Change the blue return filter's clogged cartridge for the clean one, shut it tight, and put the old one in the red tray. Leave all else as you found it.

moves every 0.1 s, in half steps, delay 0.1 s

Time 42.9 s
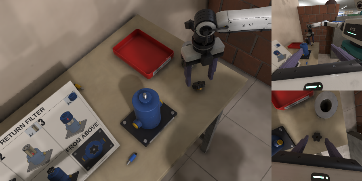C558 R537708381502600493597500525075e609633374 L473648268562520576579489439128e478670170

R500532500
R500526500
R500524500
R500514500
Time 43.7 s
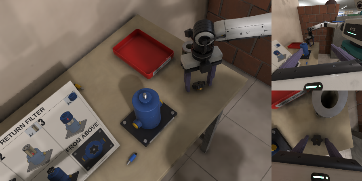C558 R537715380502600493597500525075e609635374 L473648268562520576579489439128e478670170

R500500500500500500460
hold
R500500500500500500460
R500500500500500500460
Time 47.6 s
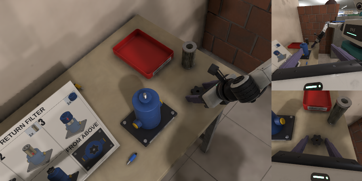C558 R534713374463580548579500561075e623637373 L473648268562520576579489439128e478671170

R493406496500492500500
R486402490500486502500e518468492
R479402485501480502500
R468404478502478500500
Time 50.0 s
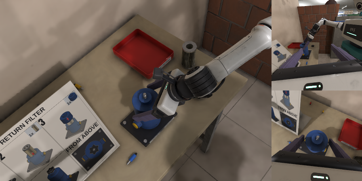C558 R486688351441577525539500592112e591625369 L473648268562520576579489439128e478671170

R500500500500500500460
R500500500500500500460
R500500500500500500490
R500500500500500500490
R500500500500500500490
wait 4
R502482500
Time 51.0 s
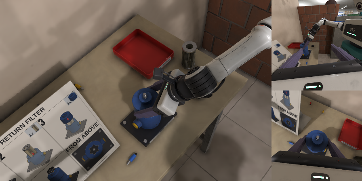C558 R486688351441577525539500592087e591625369 L473648268562520576579489439128e478671170

R502460500500502500500
R500432502500504502500e504464491
R501416502500506500500
R503410503500508500500
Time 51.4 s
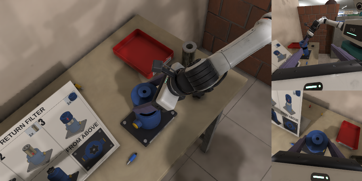C558 R486677351442577526541500591087e591621368 L473648268562520576579489439128e478671170

R506416508500508502500
R515440524500506500500
R527462543500506500500
R538482564500508502500
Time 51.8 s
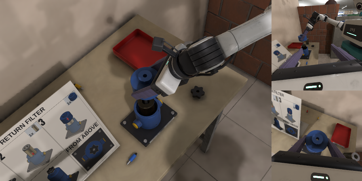C558 R489661356444577529547500588087e596614367 L473648268562520576579489439128e478671170

R548494577502508500500e560512516
R551508580502508500500e562516515
R550520577500510500500e558524514
R543542570500510500500e547528511
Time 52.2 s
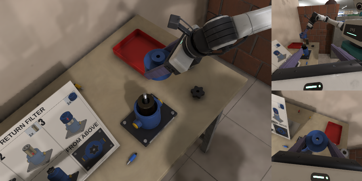C558 R499662372445577533552500586087e606617370 L473648268562520576579489439128e478671170

R534564555500510500500
R524580537500510500500
R515590524500510500500
R510592517502508500500
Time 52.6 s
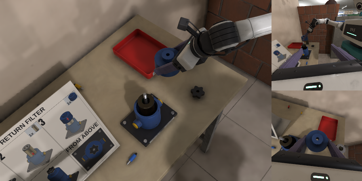C558 R506678383448577537558500581087e615624372 L473648268562520576579489439128e478671170

R509594512500508500500
R508592510500508500500e491526504
R506588508500508500500
R505572503500506500500
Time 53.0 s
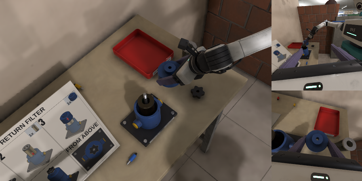C558 R508699386450577540563500578087e614632374 L473648268562520576579489439128e478671170

R504556501
R500540500500502500500
R500530500500502500524
R500516498500500500500
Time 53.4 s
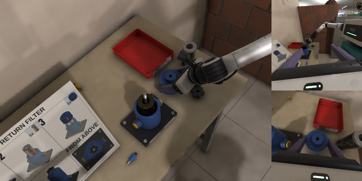C558 R508711386452577542565500576087e611637374 L473648268562520576579489439128e478671170

hold
hold
hold
hold
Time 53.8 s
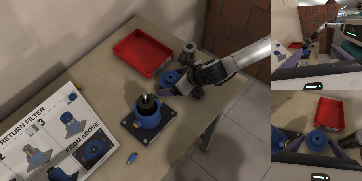C558 R508713386452577541565500576111e610638374 L473648268562520576579489439128e478671170

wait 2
R507480496
R515458487e523478499
R523436479e527472498
R524420475500498500464e531474497
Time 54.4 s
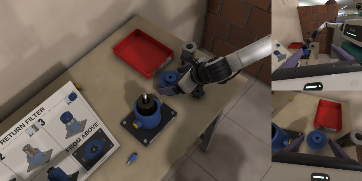C558 R510706384451577541565500576111e613636374 L473648268562520576579489439128e477672170

R514412475500494500500e526470496
R502412476500490498500
R490410473500486498500
R482416465498484500500
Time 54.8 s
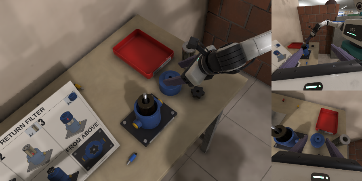C558 R512687378449577539560500580075e619630373 L473648268562520576579489439128e478671170

R469436448498484500500
R458458433500482500500e458470494
R452478423500484500500e448468492
R453492419500486500500
